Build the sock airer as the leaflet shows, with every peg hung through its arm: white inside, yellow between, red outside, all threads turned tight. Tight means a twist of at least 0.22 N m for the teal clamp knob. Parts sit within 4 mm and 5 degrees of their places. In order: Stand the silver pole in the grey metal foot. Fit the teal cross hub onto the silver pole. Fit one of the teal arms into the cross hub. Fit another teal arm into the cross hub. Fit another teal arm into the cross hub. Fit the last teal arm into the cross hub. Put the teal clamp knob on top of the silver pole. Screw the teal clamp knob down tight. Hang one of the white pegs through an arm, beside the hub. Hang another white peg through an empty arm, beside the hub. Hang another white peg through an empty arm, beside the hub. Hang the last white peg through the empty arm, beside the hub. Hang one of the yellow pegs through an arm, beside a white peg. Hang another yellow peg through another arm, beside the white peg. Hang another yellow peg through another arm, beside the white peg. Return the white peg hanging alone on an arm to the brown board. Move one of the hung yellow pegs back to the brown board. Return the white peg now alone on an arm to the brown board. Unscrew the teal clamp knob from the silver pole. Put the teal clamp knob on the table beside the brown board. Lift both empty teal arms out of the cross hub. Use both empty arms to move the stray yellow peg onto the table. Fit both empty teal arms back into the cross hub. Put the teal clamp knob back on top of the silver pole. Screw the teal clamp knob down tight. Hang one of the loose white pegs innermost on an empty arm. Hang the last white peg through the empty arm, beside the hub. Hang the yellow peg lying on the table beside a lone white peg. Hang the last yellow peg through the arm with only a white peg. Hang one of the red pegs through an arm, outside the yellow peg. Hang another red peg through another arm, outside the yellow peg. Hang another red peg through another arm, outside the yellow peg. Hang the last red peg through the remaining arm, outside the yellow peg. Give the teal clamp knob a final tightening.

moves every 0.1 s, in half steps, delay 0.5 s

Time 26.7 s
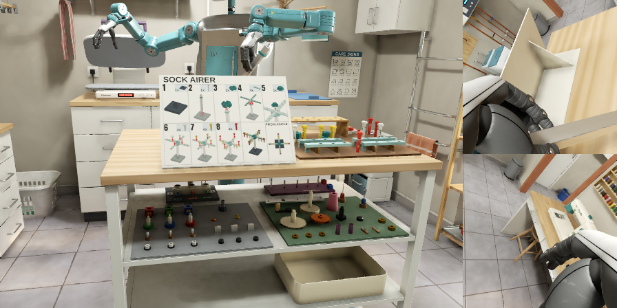C516 R334494734500600500444500417096t515488623i521606624m504606625e382491796 L514513606518598496547496588015t515469624i523439625m506439625e591466634

L427544525469528480500e386508509
L447540518474524483500e412510513
L466530513482518488500
L479522509488510493500
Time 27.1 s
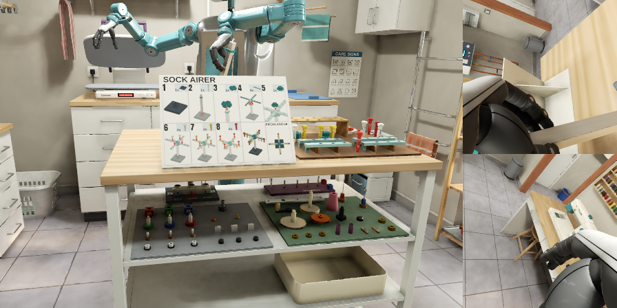C516 R334494734500600500444500417096t515488623i521606624m504606625e382492796 L489515612537588469566498575015t515469624i524440625m506438625e556459621

L491510501494504499500
L498504501500502500500
L500500500
hold
